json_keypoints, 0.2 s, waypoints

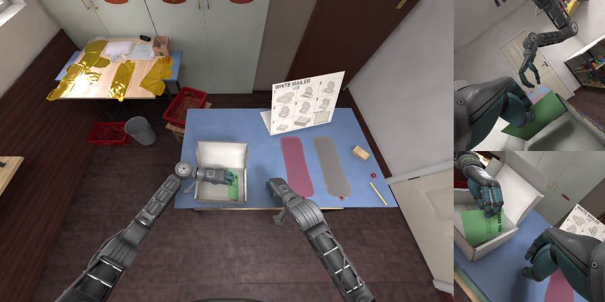R 359 -198 901, 6 2 -100, 97 24 6, 16, tips 15 31 125, 21 63 125, 4 62 126, -13 63 121. L 403 -13 873, -5 -61 -79, 7 78 -62, 0, tips 15 -40 123, 20 -52 125, 4 -53 123, -12 -50 121. Base. Head 0 64. Camera 222 0 1594, 44 0 -90, 0 -100 0
{"right": {"points": [352.7, -200.8, 1020.7, 341.9, -202.8, 899.8, 376.8, -194.1, 901.9], "thumb": [15.0, 31.2, 124.7], "index": [20.6, 62.6, 125.2], "middle": [3.8, 62.0, 125.6], "ring": [-12.8, 63.0, 121.3]}, "left": {"points": [408.9, 61.1, 967.2, 403.8, -4.7, 866.5, 402.4, -20.4, 878.9], "thumb": [15.0, -40.3, 122.9], "index": [20.2, -51.8, 124.6], "middle": [4.2, -52.7, 122.9], "ring": [-12.5, -50.1, 120.6]}, "base": [0.0, 0.0, 0.000], "head": [-0.001, 1.115]}

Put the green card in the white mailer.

{"right": {"points": [352.6, -200.9, 1020.7, 341.7, -202.9, 899.8, 376.9, -194.1, 901.9], "index": [21.1, 62.4, 125.2], "middle": [4.6, 62.7, 125.2], "ring": [-12.8, 63.2, 121.1]}, "left": {"points": [408.6, 66.0, 943.4, 403.8, 0.3, 842.5, 402.5, -15.4, 854.8], "thumb": [16.0, -49.7, 119.7], "index": [19.8, -41.4, 119.9], "middle": [4.2, -52.3, 122.7], "ring": [-11.9, -48.0, 119.8]}, "base": [0.0, -0.2, 0.000]}
